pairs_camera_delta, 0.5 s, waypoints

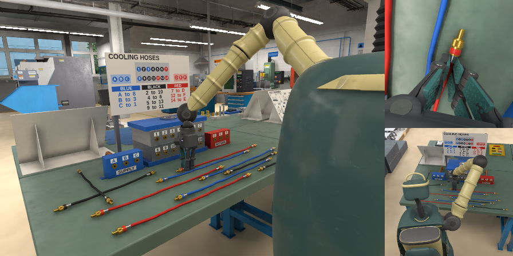R -21 165 1021, 1 98 18, -63 -14 76, 9. Base. Camera 391, -3 -98 -21

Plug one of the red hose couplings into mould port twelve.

position x=+12 y=-40 z=+13 rotation rx=+0.7 ry=+21.7 rz=+4.9 grip=-4 | base forward=+0 left=+0 turn_left=+0.0
